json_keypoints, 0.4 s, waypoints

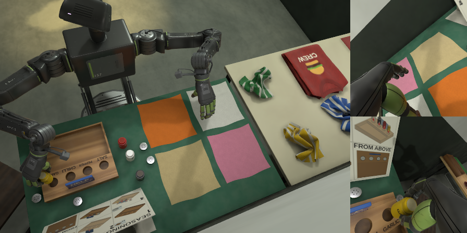R 497 -364 157, -1 -1 -100, 64 -77 0, 32, tips 15 24 124, 24 71 125, 6 70 125, -10 43 56, -22 42 51. L 430 329 206, 0 0 -100, -100 0 0, 96, tips 15 12 123, 21 -106 124, 4 -106 125, -13 -107 122, -28 -104 102. Base. Camera 862 -83 1216, -37 26 -89, 37 92 11
{"right": {"points": [497.8, -363.1, 276.7, 480.0, -344.0, 156.7, 513.4, -384.2, 156.7], "thumb": [15.3, 23.7, 124.1], "index": [24.4, 71.5, 125.3], "middle": [5.9, 70.4, 125.1], "ring": [-9.8, 42.8, 55.7], "little": [-21.8, 41.6, 51.1]}, "left": {"points": [430.4, 328.6, 326.0, 372.0, 328.6, 206.2, 488.0, 328.7, 205.8], "thumb": [15.1, 12.0, 123.1], "index": [21.1, -105.7, 124.2], "middle": [4.0, -106.2, 125.3], "ring": [-12.5, -106.9, 121.6], "little": [-28.1, -104.4, 102.2]}, "base": [0.0, 0.0, 0.000]}

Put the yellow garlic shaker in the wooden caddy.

{"right": {"points": [497.0, -363.6, 259.0, 484.4, -350.3, 139.0, 507.9, -378.7, 139.1], "thumb": [17.9, 46.0, 118.0], "index": [21.4, 57.5, 121.3], "middle": [5.8, 60.5, 121.8], "ring": [-9.9, 43.0, 55.3], "little": [-21.2, 40.8, 51.5]}, "left": {"points": [430.2, 328.8, 326.1, 372.1, 328.7, 206.1, 488.1, 328.8, 206.0]}}
